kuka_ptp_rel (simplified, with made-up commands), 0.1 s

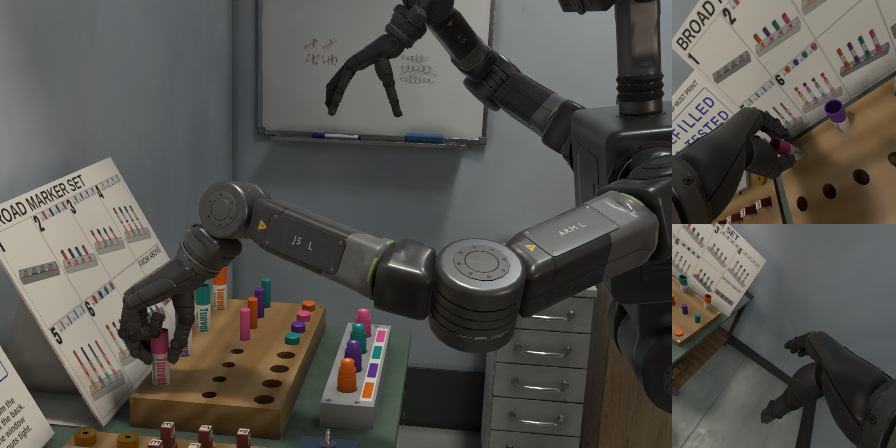R joints 124 61 -75 111 -93 97 -130, 459 -269 293, 0 0 -100, 100 0 0, 96, tips 15 -12 123, 21 106 124, 4 106 125, -13 107 122, -28 104 102. L joints 80 40 -60 70 57 -68 22, 685 292 42, -1 0 -100, -100 6 1, 13, tips 15 -33 124, 24 -60 125, 6 -61 125, -10 -41 64, -21 -39 58. Torso joints 200. Base. Camera 393 1323 481, 7 -97 -24, -100 -8 3

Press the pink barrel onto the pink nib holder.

R: PTP_REL {A1 0.09, A2 -0.03, A3 0.04, A4 -0.03, A5 0.05, A6 0.08, A7 -0.01}
L: PTP_REL {A1 1.81, A2 0.33, A3 -1.15, A4 0.32, A5 1.13, A6 -0.75, A7 0.38}
L: GRIP(0.0)
L: SET_ring({ring_x 0.0, ring_y 0.0, ring_z -1.8})
